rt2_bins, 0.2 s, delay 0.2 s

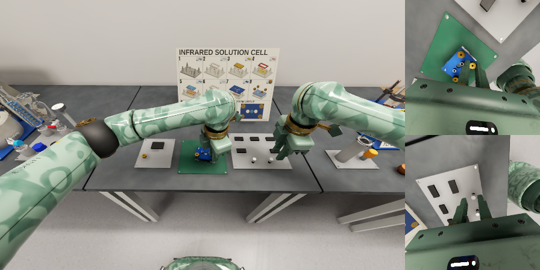R 460 -251 68, 1 0 -100, -100 0 -1, 24. L 462 -35 45, -1 -1 -100, -91 -40 1, 14. Base. Head 1 49. Camera 192 1 461, 66 1 -75, 1 -100 0

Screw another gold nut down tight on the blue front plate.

0 128 128 128 128 128 128 198 128 127 130 128 128 107 199 128 128 128 128 128
